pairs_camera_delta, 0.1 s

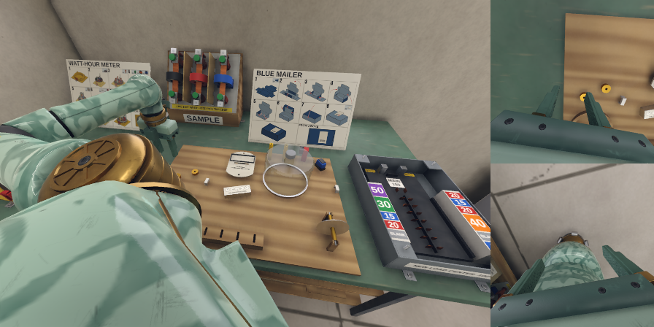R 216 839 467, -1 72 69, -13 69 -72, 110. L -271 -43 640, 0 72 69, 95 22 -22, 48. Base. Head 58 44. Camera 1368, 0 -72 -69

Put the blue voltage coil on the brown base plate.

R: position x=+0 y=+0 z=+0 | L: position x=+9 y=-1 z=-1 rotation rx=+0.0 ry=+0.7 rz=+0.7 | base forward=+0 left=+0 turn_left=+0.0
